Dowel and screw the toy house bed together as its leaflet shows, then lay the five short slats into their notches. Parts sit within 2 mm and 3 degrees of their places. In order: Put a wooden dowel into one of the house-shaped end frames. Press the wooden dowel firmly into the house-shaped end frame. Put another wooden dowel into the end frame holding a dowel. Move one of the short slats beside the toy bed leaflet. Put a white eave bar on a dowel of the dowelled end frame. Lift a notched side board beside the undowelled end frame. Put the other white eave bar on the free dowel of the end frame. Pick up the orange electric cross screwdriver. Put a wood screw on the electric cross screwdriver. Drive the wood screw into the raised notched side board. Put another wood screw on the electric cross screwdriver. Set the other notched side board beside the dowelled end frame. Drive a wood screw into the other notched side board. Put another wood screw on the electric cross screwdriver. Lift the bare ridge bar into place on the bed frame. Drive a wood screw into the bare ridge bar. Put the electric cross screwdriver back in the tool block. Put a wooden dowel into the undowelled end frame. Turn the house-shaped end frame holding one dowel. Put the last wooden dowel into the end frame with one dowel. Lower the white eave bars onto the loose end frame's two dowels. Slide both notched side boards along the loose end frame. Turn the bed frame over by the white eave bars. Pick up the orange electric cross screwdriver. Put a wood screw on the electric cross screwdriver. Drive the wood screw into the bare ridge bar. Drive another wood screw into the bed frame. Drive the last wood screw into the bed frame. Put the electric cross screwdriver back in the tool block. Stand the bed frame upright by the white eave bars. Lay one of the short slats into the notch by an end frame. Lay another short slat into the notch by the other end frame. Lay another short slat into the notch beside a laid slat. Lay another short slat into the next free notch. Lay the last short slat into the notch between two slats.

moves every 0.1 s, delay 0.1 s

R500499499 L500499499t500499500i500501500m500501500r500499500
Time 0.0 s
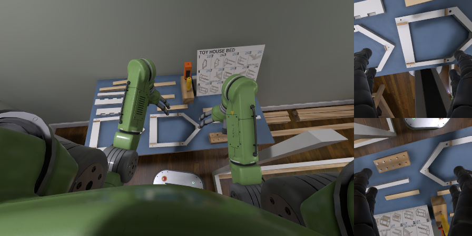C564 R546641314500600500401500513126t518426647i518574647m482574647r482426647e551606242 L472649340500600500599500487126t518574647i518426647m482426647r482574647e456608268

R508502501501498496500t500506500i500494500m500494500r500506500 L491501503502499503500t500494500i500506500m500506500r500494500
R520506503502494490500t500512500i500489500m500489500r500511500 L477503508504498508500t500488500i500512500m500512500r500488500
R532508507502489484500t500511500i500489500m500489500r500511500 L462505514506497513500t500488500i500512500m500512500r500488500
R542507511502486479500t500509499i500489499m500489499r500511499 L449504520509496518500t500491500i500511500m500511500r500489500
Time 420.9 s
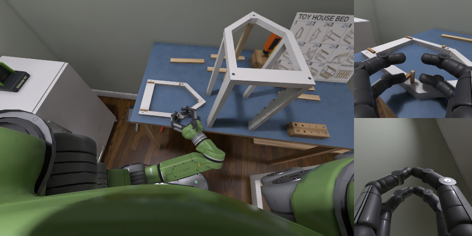C564 R591469309454450573527413458000t519491646i518504646m482507646r482494646e608576259 L503640331447510585585500553023t518520631i518481630m482481631r482519631e461634257

L499490499t500505500i500495500m500495500r500505500
Ri500497498 L500487498
L501483497t500505500i500494500m500495500r500506500
L502482495t500503500i500496500m500497500r500503500
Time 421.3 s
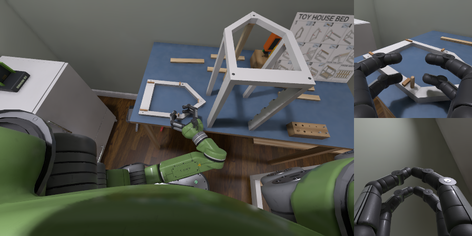C564 R591469309454450573527413458000t519491646i518504646m482507646r482494646e608576259 L503635330448510585585500553034t518526631i518475630m482475631r482525631e461633257

L503483493t500505500i500494500m500494500r500506500
L502488494
L500494497
hold
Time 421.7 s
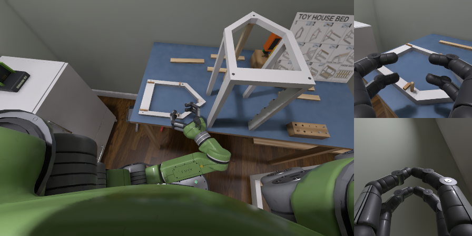C564 R591469309454450573527413458000t519491646i518504646m482507646r482494646e608576259 L504630328448510585585500553044t518530631i518470630m482470631r482530631e462633257

L499500499
hold
Lt500502502i500498502m500499501r500502501
Lt500510510i500489510m500489509r500511509
Ri500496499 Lt500524516i500473516m500474516r500527516
Lt500533514i500468514m500467514r500533514
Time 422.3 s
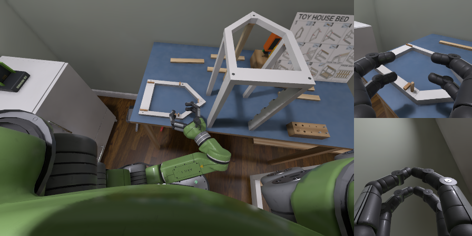C564 R591469309454450573527413458000t519491646i518504646m482507646r482494646e608576259 L504630328447510585585500553057t519536637i518463637m482463636r482537636e462633257

Lt500530506i500472507m500472507r500528507
Lt500519501i500481501m500481501r500519501
Lt500510498
Lt500505499
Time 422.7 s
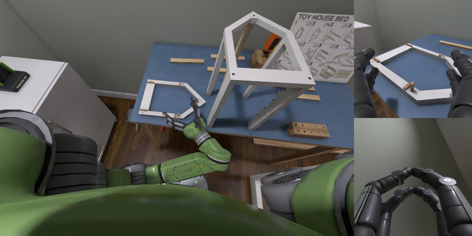C564 R591469309454450573527413458000t519491646i518504646m482507646r482494646e608576259 L504630328447510585585500553126t519571647i518429647m482429647r482572647e462633257

hold
hold
L499498499500500499500t500499500r500499500
L499489499499500496500t500494500i500505500m500505500r500495500
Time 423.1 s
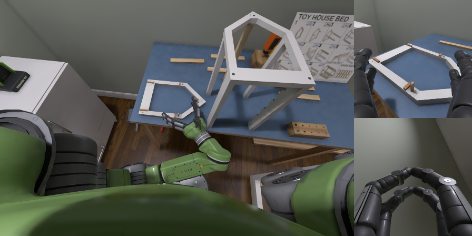C564 R591469309454450573527413458000t519491646i518504646m482507646r482494646e608576259 L504630328448510585585500553126t519574647i518426647m482426647r482574647e462633257

L499481500498501492500
L499484500496502483500t500495500r500496500
L499492499494502474500t500497500i500504500m500504500r500496500
L499496499492501470500t500497500i500504500m500504500r500496500
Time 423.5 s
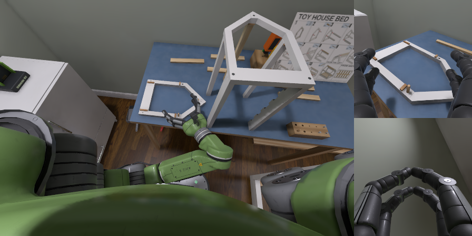C564 R591469309454450573527413458000t519491646i518504646m482507646r482494646e608576259 L504625328454527585584482551120t519567647i518432647m482432647r482568647e462631257

L499497500491499469500i500504500m500504500r500496500
L499497501490497469500t500497500i500504500m500504500r500496500
L500498501489496470500t500497500i500504500m500504500r500496500
L500499500488495471500t500497500i500504500m500504500
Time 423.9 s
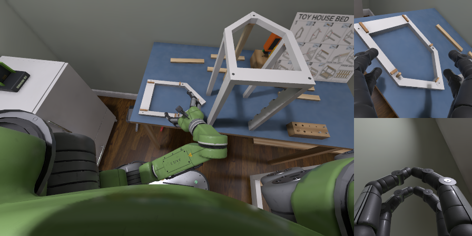C564 R591469309454450573527413458000t519491646i518504646m482507646r482494646e608576259 L505625328469554578570458557112t519564647i518437647m482437647r482563647e461630258

L500499501487493471500t500497500i500504500m500504500r500497500
L500500501485492472500t500497500i500504500m500504500r500497500
L500500501484491474500t500497500i500504500m500504500r500497500
L500500501483490475500t500497500i500504500m500504500r500497500
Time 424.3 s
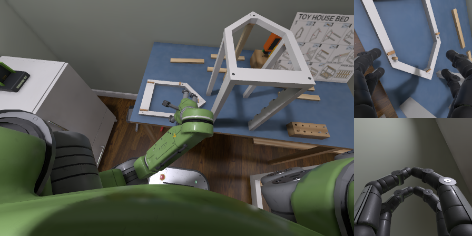C564 R591469309454450573527413458000t519491646i518504646m482507646r482494646e608576259 L506626328489578562542447574103t519560647i518441647m482442647r482560647e461626259

L501501501482489475500t500497500i500504500m500504500r500497500
L500501501481488477500t500497500i500504500m500504500r500497500
L500501501480488478500t500497500i500504500m500504500r500496500
L499502501478488480500t500497500i500504500m500504500
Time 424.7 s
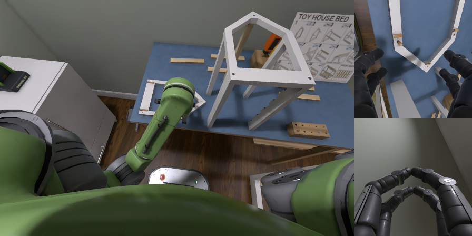C564 R591469309454450573527413458000t519491646i518504646m482507646r482494646e608576259 L507626329510592538510461591095t519557647i518446647m482446647r482556647e459618261

L499502501478488482500t500497500i500504500m500504500r500496500
L499501501480488484500t500497500i500504500m500504500r500496500
L499503501482490487500t500496500i500504500m500504500e499490509
R498499498 L499510500489494492500t500496500i500504500m500504500r500496500
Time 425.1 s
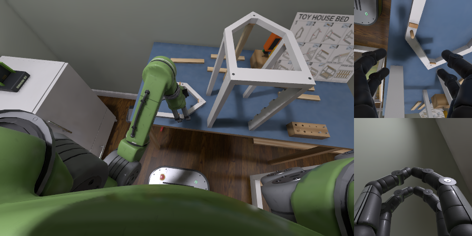C564 R591469309454450573527413458000t519491646i518504646m482507646r482494646e608576259 L508628329532594509484496599086t519552647i518451647m482451647r482551647e458609264

L499517500495498497500t500496500i500505500m500504500r500496500
L499513499t500497500i500505500m500504500r500496500
Lt500497500i500505500m500504500r500496500
Lt500497500i500505500m500504500r500496500
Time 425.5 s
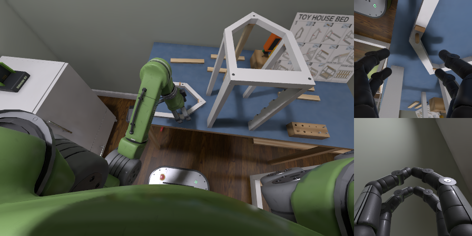C564 R591469309454450573527413458000t519491646i518504646m482507646r482494646e608576259 L508633328534594505482501598076t519548647i518456647m482455647r482547647e458611264

Lt500496500i500505500m500505500r500496500
Li500505500m500505500r500496500
Lt500496500i500505500m500505500r500495500
Lt500495500i500505500m500505500
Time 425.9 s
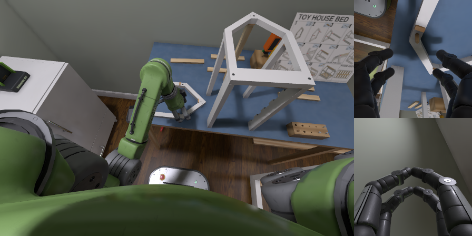C564 R591469309454450573527413458000t519491646i518504646m482507646r482494646e608576259 L508633329534594505483501598068t519544647i518461647m482460647r482543647e458611264

Lt500495500i500505500m500505500r500495500
Lt500495500i500505500m500505500r500495500
Lt500495500i500505500m500505500r500495500
Lt500495500i500505500m500505500r500495500
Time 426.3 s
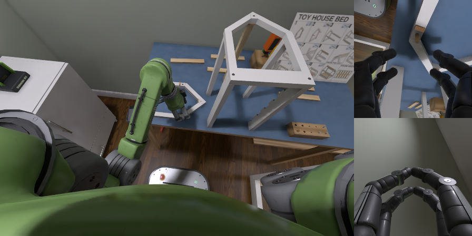C564 R591469309454450573527413458000t519491646i518504646m482507646r482494646e608576259 L508633329534594506483500598055t519538647i518467647m482466647r482537647e458611264

Lt500495500i500505500m500506500r500495500
Lt500495500i500506500m500506500r500495500
L498500499t500495500i500506500m500506500r500495500
Lt500495500i500506500m500506500r500494500
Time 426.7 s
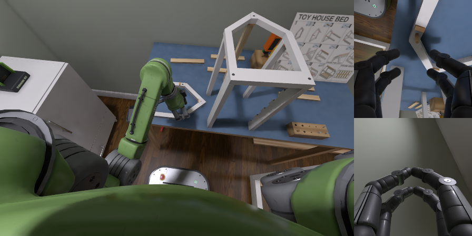C564 R591469309454450573527413458000t519491646i518504646m482507646r482494646e608576259 L508633329534594505483500598042t519532647i518473647m482473647r482532647e457611264

L499501499t500495500i500506500m500506500r500494500
Ri500497498 L499501500t500495500i500506500m500506500r500494500
L499501500t500495500i500506500m500506500r500494500
Lt500495500i500506500m500506500r500494500
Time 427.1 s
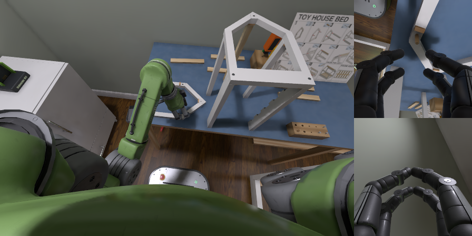C564 R591469309454450573527413458000t519491646i518504646m482507646r482494646e608576259 L507634329534594505483501598030t519526647i518480647m482479647r482525647e457612264

L498501499t500495500i500506500m500506500r500494500
L498501499t500495500i500506500m500506500r500494500
Lt500495500i500506500m500506500r500494500
L499501500t500495500i500506500m500506500r500494500
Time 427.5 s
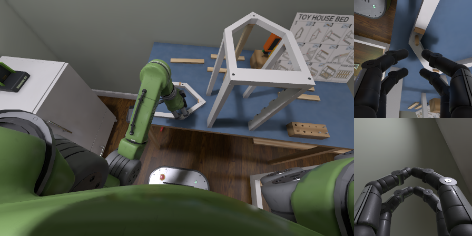C564 R591469309454450573527413458000t519491646i518504646m482507646r482494646e608576259 L507634329534594506483500598018t519520647i518486647m482485647r482519647e457612264

Lt500495500i500506500m500506500r500494500
L499501499t500495500i500506500m500506500r500494500
L498501499t500495500i500506500m500506500r500494500
L498501499t500495500r500494500
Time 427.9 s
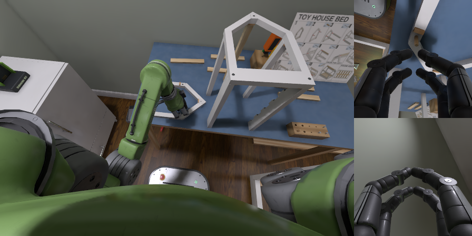C564 R591469309454450573527413458000t519491646i518504646m482507646r482494646e608576259 L507635329534594505483501598005t519514647i518493647m482492647r482512647e457612264

L499501499501499500500t500495500m500503499r500494499
Ri500496499 Lt500495500r500494499
L499501499t500495500
Lt500498499i500503498m500504498
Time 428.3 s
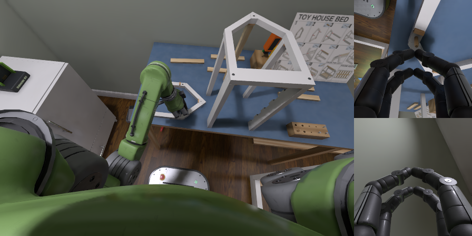C564 R591469309454450573527413458000t519491646i518504646m482507646r482494646e608576259 L507635329534594507482500598000t519509647i518495647m482494647r482508647e457613263

Rm500496498 L498501500t500496498i500507497m500508497r500493497
L498501500t500496498
hold
hold
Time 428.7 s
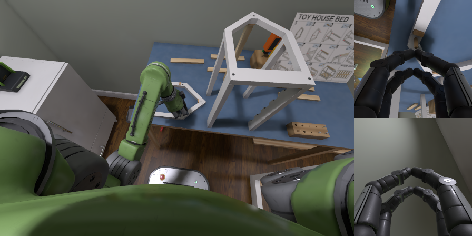C564 R591469309454450573527413458000t519491646i518504646m482507646r482494646e608576259 L507636329534594506482500598000t519508647i518496647m482495647r482507647e457613263

L499500499
L499502499
L499503499499501499500i500505497m500506497
Lt500497498r500494497
L499501499500500500500
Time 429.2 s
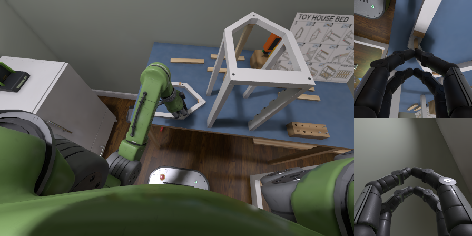C564 R591469309454450573527413458000t519491646i518504646m482507646r482494646e608576259 L507637329534594505483501598000t519508647i518495647m482495647r482507647e457614263

L499502499
L499503499m500505498
Rm500497499 L500504499r500495498
L500506499
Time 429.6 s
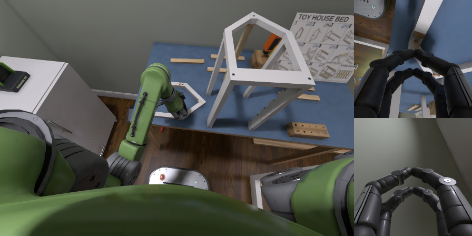C564 R591469309454450573527413458000t519491646i518504646m482507646r482494646e608576259 L507638329534594506482501598000t519508646i518496646m482495647r482507647e457615263

L500506499i500504498
L500508499t500483491i500525485m500525484r500475484
L500509499t500470480i500542465m500542464r500458465
L500510498t500465471i500549450m500548450r500452451
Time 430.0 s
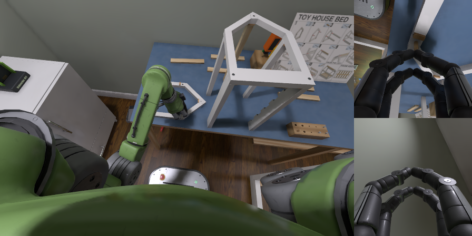C564 R591469309454450573527413458000t519491646i518504646m482507646r482494646e608576259 L507640329534594506482500598000t518506645i518496646m482496646r482506646e457616263

L501512498t500468476i500546457m500545458r500455459
L501513497t500471481i500543464m500542465r500459466
L501514497t500475485i500540470m500538471r500462472
L501516497t500478488i500535476m500534477r500467478
